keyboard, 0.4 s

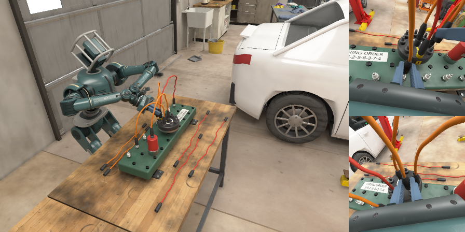R -109 747 1256, 86 50 -6, -8 1 -100, 17. L -132 811 1357, 71 51 -49, -57 0 -82, 17. Base. Camera 990, -1 53 85, 100 2 0

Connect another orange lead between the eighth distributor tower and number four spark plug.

R> d1 f1 x17 L> f1 x17
